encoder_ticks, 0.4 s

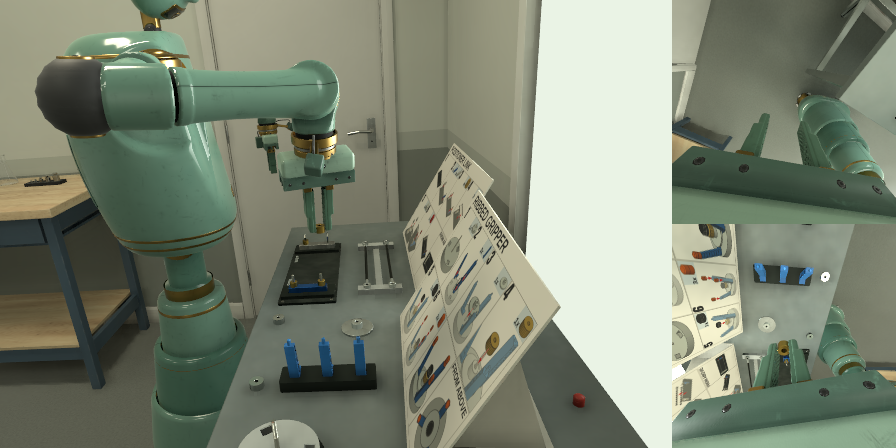R joints 92 105 -95 121 -114 100 -105, 268 -465 261, 0 16 -99, -100 1 0, 15. L joints 54 90 -75 123 101 -84 59, 300 422 173, 0 0 -100, 0 -100 0, 40. Torso joints 462. Base. Camera 126 -1168 508, 22 92 -33, 96 -26 -8
3100,3241,964,3424,746,3183,858,15,2665,3071,1197,3446,3198,1092,2723,40,462,0,0,2048

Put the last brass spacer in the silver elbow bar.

3058,3076,914,3537,717,3040,1194,0,2665,3071,1197,3445,3198,1092,2722,40,462,0,0,2048
